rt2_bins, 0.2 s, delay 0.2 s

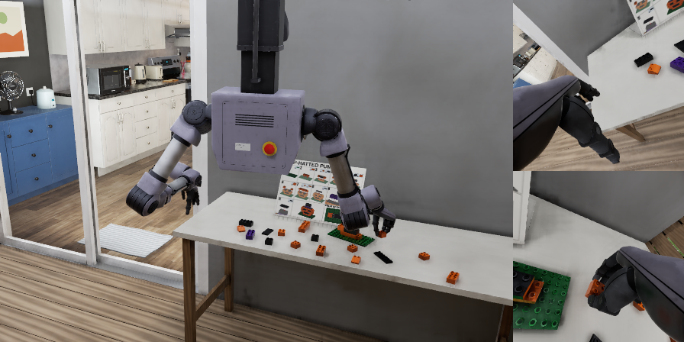R 444 -481 65, 0 0 -100, 68 -73 0, 25, tips 15 26 124, 22 66 126, 5 67 125, -12 41 57, -28 39 52. L 330 349 147, 0 0 -100, -100 0 0, 96, tips 15 12 123, 26 -105 124, 5 -106 125, -16 -106 122, -40 -102 103. Base. Camera -1531 -265 929, 94 17 -30, 18 -98 2

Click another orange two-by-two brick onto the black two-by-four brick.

0 136 148 128 128 128 147 227 128 128 128 128 128 128 128 128 128 128 129 128 128 128 128 128 128 128 128 128 128 0 128 128 128 128 128 128 128 128 128 128 128 128 128 128 128 128 128 128
